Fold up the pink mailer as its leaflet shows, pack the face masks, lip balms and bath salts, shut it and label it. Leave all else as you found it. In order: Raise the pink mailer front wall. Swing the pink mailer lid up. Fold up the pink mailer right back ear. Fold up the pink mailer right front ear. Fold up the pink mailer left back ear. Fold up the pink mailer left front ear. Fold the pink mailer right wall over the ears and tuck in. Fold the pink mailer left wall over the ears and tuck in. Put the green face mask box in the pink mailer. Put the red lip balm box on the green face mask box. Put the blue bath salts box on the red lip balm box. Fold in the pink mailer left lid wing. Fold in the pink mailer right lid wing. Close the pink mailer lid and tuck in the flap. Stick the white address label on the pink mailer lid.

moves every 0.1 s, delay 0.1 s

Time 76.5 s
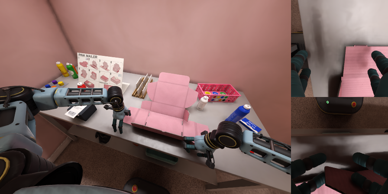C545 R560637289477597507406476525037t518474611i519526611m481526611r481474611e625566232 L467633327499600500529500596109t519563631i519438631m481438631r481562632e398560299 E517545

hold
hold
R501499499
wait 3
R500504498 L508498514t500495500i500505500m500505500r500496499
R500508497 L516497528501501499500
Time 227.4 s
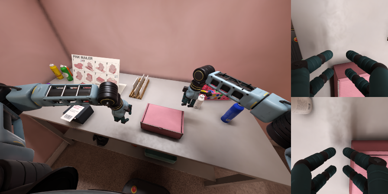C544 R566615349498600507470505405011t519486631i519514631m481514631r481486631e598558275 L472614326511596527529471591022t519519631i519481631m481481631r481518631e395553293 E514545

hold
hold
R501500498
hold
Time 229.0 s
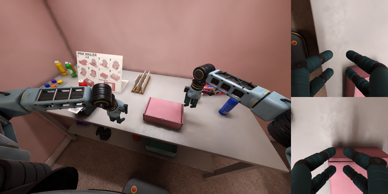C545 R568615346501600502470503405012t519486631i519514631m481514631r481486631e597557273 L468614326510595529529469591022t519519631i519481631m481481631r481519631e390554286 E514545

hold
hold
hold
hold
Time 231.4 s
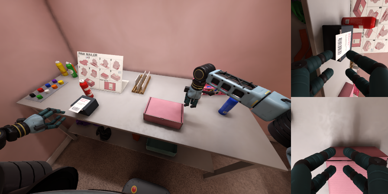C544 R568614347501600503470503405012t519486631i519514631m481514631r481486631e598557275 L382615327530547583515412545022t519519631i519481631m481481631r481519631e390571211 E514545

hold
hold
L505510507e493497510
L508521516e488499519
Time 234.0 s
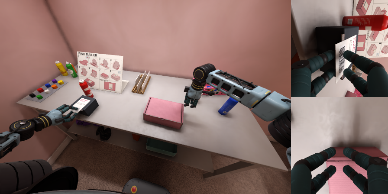C544 R568614347501600503470503405012t519486631i519514631m481514631r481486631e598557275 L388625343529547583516412545012t519513632i519485631m481486631r481515631e382572226 E514545

Lt500494500i500505500m500506500r500495500
Lt500494500i500505500m500506500r500495500
Li500505500m500505500r500495500
L501499499t500499499i500505500m500501500r500497500
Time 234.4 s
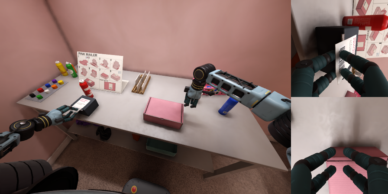C544 R568614347501600503470503405012t519486631i519514631m481514631r481486631e598557275 L388625343529547583516412545001t518507632i519490631m481492631r481510631e382572226 E514545

Lt500495497i500505498m500505497r500496498
Lt500492496i500509496m500510495r500491496
Lt500491496i500509495m500511494r500491495
hold
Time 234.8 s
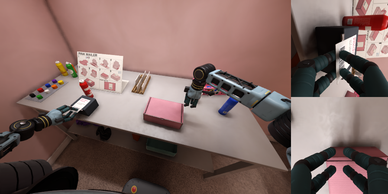C544 R568614347501600503470503405012t519486631i519514631m481514631r481486631e598557275 L388625343529547583516412545000t518506631i519492631m481493631r481508631e382572226 E514545

Li500508496m500510496r500492496
hold
hold
Le498494502
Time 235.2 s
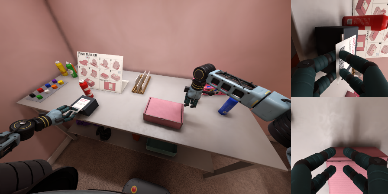C544 R568614347501600503470503405012t519486631i519514631m481514631r481486631e598557275 L388625343529547583516412544000t519506631i519492631m481493631r481507630e382572226 E514545

Le495486505
Le492477509
Le491473512
Le492473512
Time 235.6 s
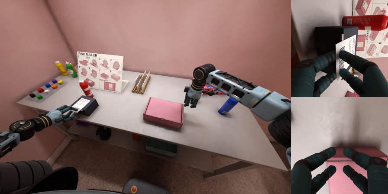C544 R568614347501600503470503405012t519486631i519514631m481514631r481486631e598557275 L388625343529547583516412544000t519506631i519492631m481494631r481507630e381570227 E514545

Le493474513
L500498498e494475513
L500490497e496475507
L499479494e498474499
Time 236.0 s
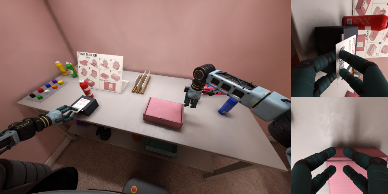C544 R568614347501600503470503405012t519486631i519514631m481514631r481486631e598557275 L388625343529547583516412544000t519506631i519492631m481494631r481507630e379562230 E514545

Re500500501 L497466489501499499500e502471490
L496456483e506467482
L504451487
L516449496
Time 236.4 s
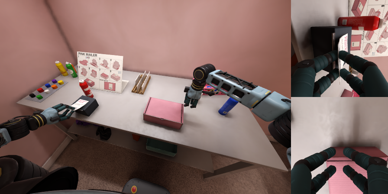C544 R568614347501600503470503405012t519486631i519514631m481514631r481486631e598557275 L387617340529547583515412544000t519505631i519492631m481495631r481507630e380553228 E514545

L534453511
L550459524
L563467530500500500500
L570473530
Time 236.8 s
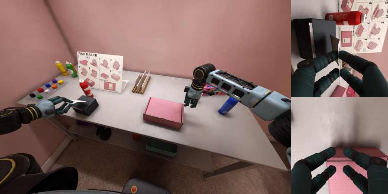C544 R568614347501600503470503405012t519486631i519514631m481514631r481486631e598556275 L394603342528547584515412545000t519505631i519492631m481495631r481507630e381542228 E514545

L576480523
L580487515501499499500
L582492508
L583495504e497504546
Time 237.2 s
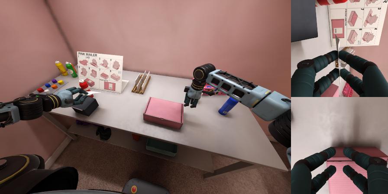C544 R568614347501600503470503405012t519486631i519514631m481514631r481486631e598556275 L416596350528548583515412545000t519505631i519492631m481495631r481507630e381533239 E514545

L583497502498503498500e497512549
L582498501495507497500
L582498501493508498500
L583498501492506499500t500494498i500509496m500508496
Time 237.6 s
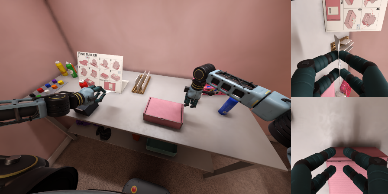C544 R568614347501600503470503405012t519486631i519514631m481514631r481486631e598556275 L441595352530548582514412546000t519505631i519492631m481495631r481507630e380535254 E514545

L580498500495501502500
L576498499499494503500e533638565
L574498499504492503500e556638561
L578498498507493501500
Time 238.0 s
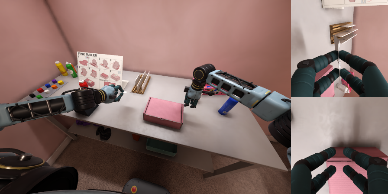C544 R568614347501600503470503405012t519486631i519514631m481514631r481486631e598556275 L466595353531553579517415551000t519505631i519492631m481495631r481507630e382561272 E514545

L584497498508495499500
L586496498
L586497497
L585500493
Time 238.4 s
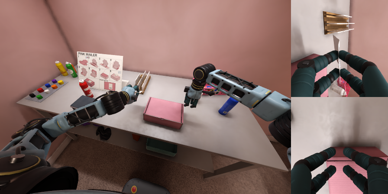C544 R568614347501600503470503405012t519486631i519514631m481514631r481486631e598556275 L489595353525549584513413547000t519505631i519492631m481495631r481507630e405592289 E514545

L582506487502500500500
L579513480
L576519473501500500500e572515503
L573524467
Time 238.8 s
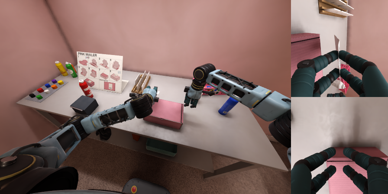C545 R567614347501600503470503405012t519486631i519514631m481514631r481486631e598556274 L514596351525547585513412545000t519505631i519492631m481495631r481507630e430600297 E514545

L560521469
L539515478
hold
hold
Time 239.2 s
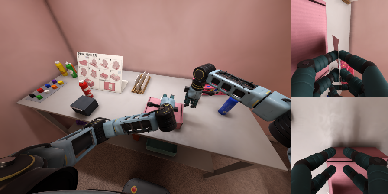C544 R567614347501600503470503405012t519486631i519514631m481514631r481486631e597556275 L534603342524547585513412545000t519505631i519492631m481495631r481507630e448603296 E514545

hold
L499500499500500500500
hold
hold
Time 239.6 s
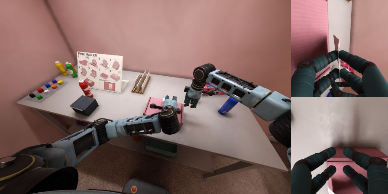C544 R567614347501600503470503405012t519486631i519514631m481514631r481486631e598556275 L536604341525547585513412545000t519505631i519492631m481495631r481507630e450603296 E514545

hold
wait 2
L498500500
hold
hold
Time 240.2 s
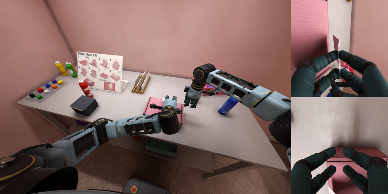C544 R567614347501600503470503405012t519486631i519514631m481514631r481486631e598556275 L535604341524547585513412545000t519505631i519492631m481495631r481507630e450603296 E514545

hold
L499499499
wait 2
L499506498
L499513497
L498519496
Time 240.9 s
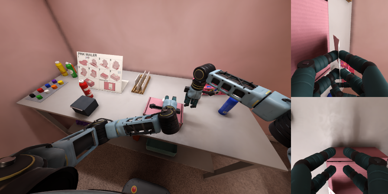C544 R567614347501600503470503405012t519486631i519514631m481514631r481486631e598556275 L535604341524547585513412545000t519505631i519492631m481495631r481507630e450603296 E514545

L498520495
L497520493499500500500
R497499500 L497519490497500501500
R484500504 L497518489494500502500
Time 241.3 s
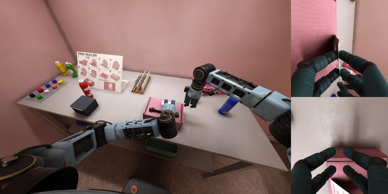C544 R567614347501600503470503405012t519486631i519514631m481514631r481486631e598556275 L535611340524547585513412545000t519505631i519492631m481495631r481507630e448605294 E514545

R468500510500499500500 L496517489490500503500
R455500514 L496518490485500504500
R448500516 L496517491482500504500
R446500517500499500500 L498513493485500504500
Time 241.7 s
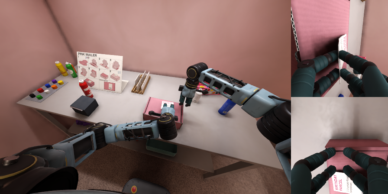C544 R559614350501600503471503404012t519486631i519514631m481514631r481486631e592557278 L534617337523557579516418554000t519505631i519492631m481495631r481507630e448607293 E514545

R448501516
R456508512
R466515507501499500500
R478521503 L499499499
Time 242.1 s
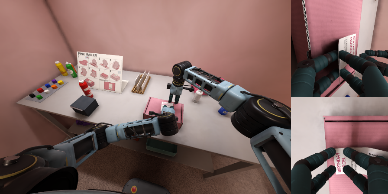C544 R544615355501600502471502404012t519486631i519514631m481514631r481486631e577558284 L534619335521565573518424563000t519505631i519492631m481495631r481507630e450607292 E514545

R488523500
R495521498
R499518498
R500511498
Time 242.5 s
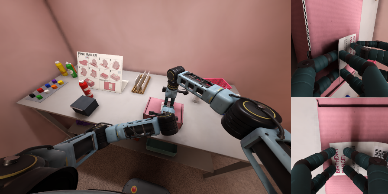C544 R539622356501600503472503404012t519486631i519514631m481514631r481486631e572561285 L534619335521566573518425563000t519505631i519492631m481495631r481507630e450607292 E514545

hold
Ri500500501
hold
Rt500503499i500495499m500495499r500506498
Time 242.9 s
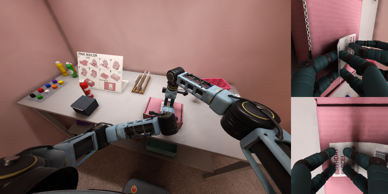C544 R539623356501600504472504404011t519486631i519514630m481513630r481485631e572562286 L534619336521565573518424563000t519505631i519493630m481494631r481507630e450607293 E514545

Rt500505498i500493497m500493497r500508497
Ri500493498m500493498 Lt500496498i500507497m500506497r500495498
Ri500494498m500494498r500509497 L500499501t500498499i500502499m500502499r500498499
L500497501t500501500i500499500m500499500r500501500
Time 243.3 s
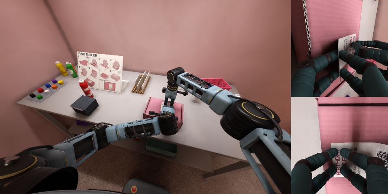C544 R540623356501600504472504404002t519490629i519508628m481508628r481488629e572562285 L534619336520566573518424563000t519505631i519493630m481494631r481507630e450607293 E514545

L501496501t500503500i500496500m500497500r500503500
Rt500500501i500501500m500501500r500505499 L501496502t500505500i500495500m500495500r500505500
Rt500499501i500502501m500502501r500504500 L501497502t500516499i500483500m500485499r500515500
Rt500498501i500503501m500503501r500503500 L501497502t500514500i500482500m500487500r500512500
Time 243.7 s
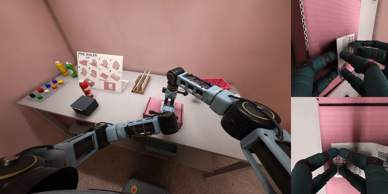C544 R540623356501600504472504404000t519491628i519507628m481506628r481488629e572562285 L534619336521566573518424563004t519509631i519489630m481490631r481511631e450607293 E514545

Ri500503501m500503501r500502500 L500497502i500482500m500491500r500508500
Rt500498501i500503501m500503501 L500497502i500488499
Ri500503501m500503501r500501500
Ri500502501m500502501r500503500 L500498500i500496500
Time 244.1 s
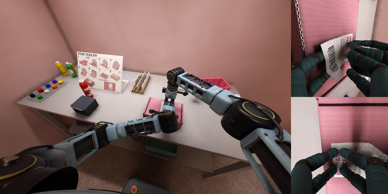C544 R539623356501600504472504404001t519490629i519508628m481507628r481488629e572562285 L534618337521565573518424563034t519521631i519471630m481479631r481521631e450606293 E514545

Rt500499501i500501501m500501501 Li500498501
Li500500501
Li500502501
Ri500502501 Li500503501
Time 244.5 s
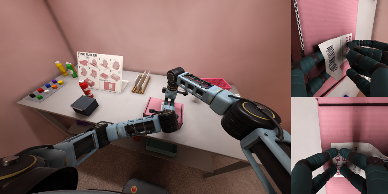C544 R540623356501600504472504404001t519490629i519508629m481507629r481488630e572562285 L534617337521565573518424563035t519521631i519470631m481479631r481521631e450606294 E514545

Rt500497501i500504501m500503501r500501500 Li500504500
Rm500504501 L499500498i500504500
Ri500505502m500505502r500500501 L498500495i500504500
Ri500503501m500504501r500501500 L498500493i500504500
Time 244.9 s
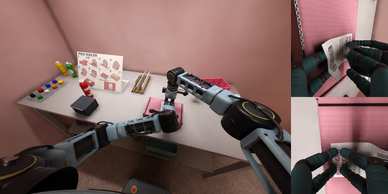C544 R540623356501600504472504404003t519490629i519509629m481508629r481487630e572562285 L534617337521565573518424563032t519521631i519473631m481479631r481521631e450606294 E514545

Rt500499500i500500501m500501500r500504499 L497500492
R500500499500500500500t500500501i500499500m500499500r500505499 L500500500
hold
Rr500505499
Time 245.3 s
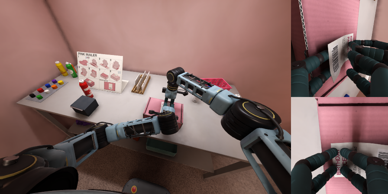C544 R539623356501600504472504404002t519490629i519509629m481508629r481488630e572562285 L534618336521565573518424563028t519521631i519477631m481479631r481521631e450606293 E514545

R500500499 Li500499500
Rt500499500
hold
Rt500497501i500501501m500501501r500501500 Li500499499
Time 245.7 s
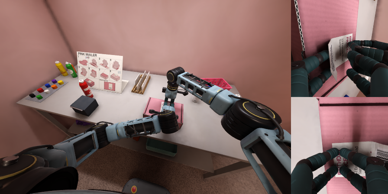C545 R539623356501600504472504404000t519491629i519508629m481507629r481490629e572562285 L534618336521566573518424563029t519521631i519476631m481479631r481521631e450606293 E514545

R500502498t500497501i500503501m500503501r500499500
R500504498t500497501i500504501m500504501
R500505498t500497501m500504501r500498500
Ri500503502r500499501
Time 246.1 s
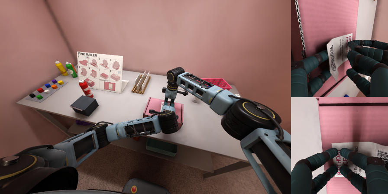C544 R539623356501600504472504404003t519490629i519509629m481508629r481489630e572562285 L534617336521565573518424563029t519521631i519476630m481479631r481521631e450606293 E514545

Rr500500501
Rt500499501i500501501m500501501r500502500 Li500500501
Rt500500501
Rr500501500
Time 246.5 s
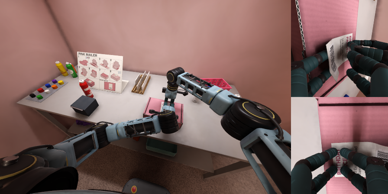C544 R539623356501600505472505404003t519490629i519509629m481509629r481489630e572562285 L534618336521565573518424563029t519521631i519476631m481479631r481521631e450606294 E514545

Rt500499501i500503501m500502501
Rt500498501r500500501 L499500498
Rr500499500 L499500496
Ri500504501m500503501 L498500493
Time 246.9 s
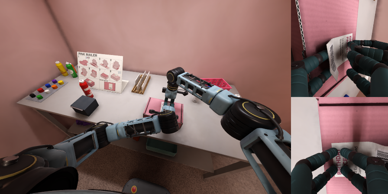C544 R539623356501600505472505404003t519490629i519509629m481509629r481489630e572562285 L534618336521565573518424563030t519521631i519476631m481479631r481521631e450606294 E514545

Ri500504502r500499501 L498500492
Rt500497502m500504502r500498501 L497499490
L497499490i500501499
L497499489
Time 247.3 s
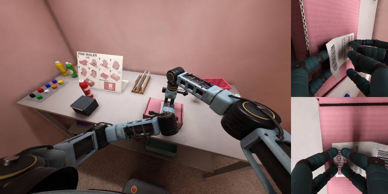C544 R539623356501600504472504404004t519490630i519510629m481511630r481489630e572562285 L533618334521565573518424563029t519521631i519476632m481479631r481521631e449607293 E514545

L497499490i500501498
R500500499 L500499501500500500500
hold
Rt500498500 Li500502500
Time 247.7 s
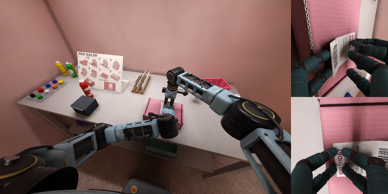C544 R539623356501600504472504404006t519489631i519511630m481512630r481487631e572562285 L533618333521565573518424563028t519521631i519477631m481479631r481521631e449607293 E514545

hold
hold
hold
Rt500499501i500503501m500502501r500499501 L499498494
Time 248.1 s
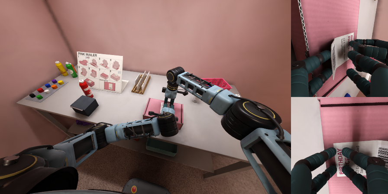C544 R539622356501600504472504404009t519487631i519512630m481512631r481487631e572562285 L533618334521565573518424563027t519521631i519478631m481479631r481521631e449607293 E514545

L498498490
Rt500499500m500503501r500499500 L497499486
Ri500504501 L496500485
Rm500503501 L496500485
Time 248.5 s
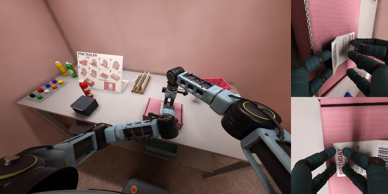C544 R539622356501600504472504404010t519486631i519512631m481512631r481486631e572562285 L533617331521565573518424563027t519521631i519479631m481479631r481521631e449607292 E514545

Ri500504501 L496500485
Rm500504501 L497500489
Ri500504501
hold
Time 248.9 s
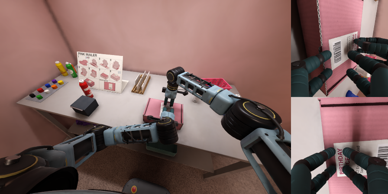C544 R539622356501600504472504404011t519486631i519513631m481513631r481486631e572562285 L531618327521565573518424563027t519521631i519479631m481479631r481521631e448608291 E514545

Rm500504501
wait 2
Ri500504502
hold
L501500499
hold
Rm500503501
hold
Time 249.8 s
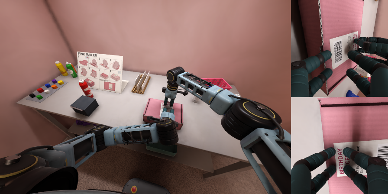C544 R539622356501600504472504404012t519486631i519514631m481515631r481486631e572562285 L532618327521565573518424563027t519521631i519479631m481479631r481521631e448608291 E514545

hold
R500497499m500502501 L497497490500499500500
R500493499 L494495481
R500490499m500501501 L492492473499498500500
R500487498i500501500m500499500 L491489470
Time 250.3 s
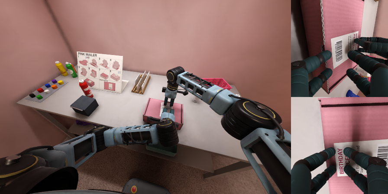C544 R539622356501600504472504404014t519486631i519516632m481516632r481486631e572561285 L531617325521565573518424563026t519521631i519479631m481479631r481521631e448608290 E514545

Ri500498499m500498499 L492485470
Ri500497499 L492483472500499500500
R500497499 L495487479
Rm500499500 L497492488
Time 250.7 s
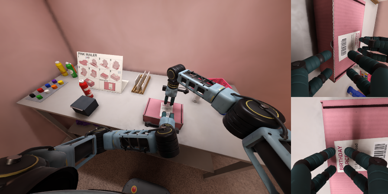C544 R539619356501600504472504404014t519486631i519516632m481515631r481486631e573560285 L528613316520566573517425563026t519521631i519479631m481479631r481521631e450609289 E514545

hold
hold
hold
hold
L500499499e498487515
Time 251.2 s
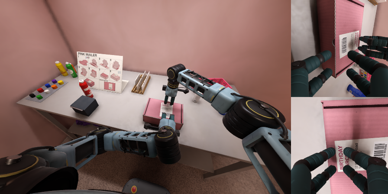C544 R539619356501600504472504404013t519486631i519514631m481514631r481486631e573560285 L528611313520566573517425564026t519521631i519479631m481479631r481521631e451609289 E514545

Le497472531
L500499499e496457543
Le498448546
Le499441544
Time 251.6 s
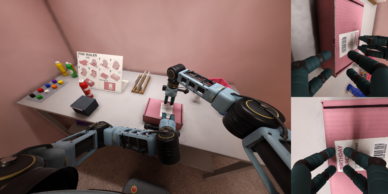C544 R539619356501600504472504404013t519486631i519514631m481514631r481486631e573560285 L528611313520565573517424563026t519521631i519479631m481479631r481521631e450603296 E514545

Le502437540
Le504432535
Le507429529
Le510428522
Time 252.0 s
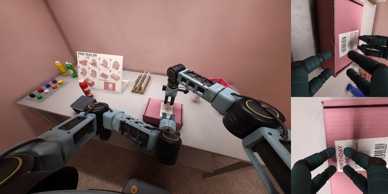C544 R539619356501600504472504404013t519486631i519514631m481514631r481486631e573560285 L528611313520565573517424563027t519521631i519479631m481479631r481521631e451585309 E514545

Le513427515
Le516425509
R498499491500499500500 L492493496e511428503
R495499479499497500500 L481483490498499500500e497442501
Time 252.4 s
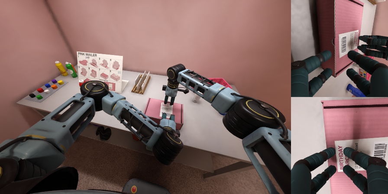C545 R539619356501600504472504404013t519486631i519514631m481514631r481486631e573560285 L528612313520565573517424563027t519521631i519479631m481479631r481521631e455563314 E514545

R492500467 L467479492496499500500
R490501459 L456481501494498500500
R489504460 L448486511491496502500
R491509465 L445490518488493505500
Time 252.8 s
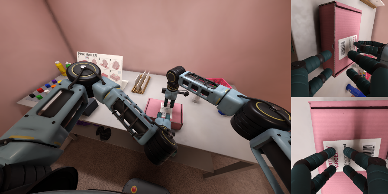C544 R537619348501600504474504403013t519486631i519514631m481514631r481486631e580560283 L520607311520567571516426565027t519521631i519479631m481479631r481521631e450548315 E514545

R493514475500500500500 L444491521485492507500
R496518485 L444492523482492508500
R498516492 L444492523481494506500
L443492523481496503500
